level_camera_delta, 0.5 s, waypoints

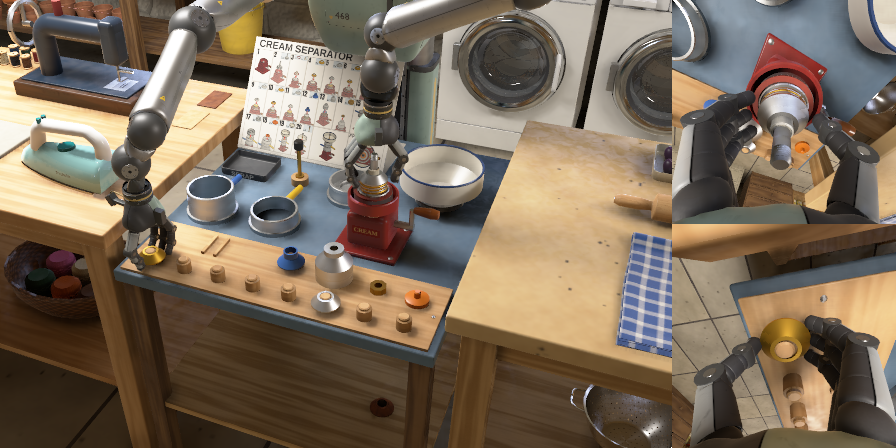R -409 989 1291, 1 100 3, 45 -3 89, 55, tips 0 -35 145, 23 32 146, 0 37 147, -23 31 147. L 76 841 1366, -2 100 -1, 100 2 3, 71, tips 0 43 145, 23 -40 147, 0 -45 147, -23 -40 146. Base. Camera 1010, 0 58 82, 100 1 0

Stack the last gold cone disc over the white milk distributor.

R523451504500500500485t500509498i500496499m500489499r500497499 L508461473500502500505t500504500i500495500m500499500r500495500 B500500500
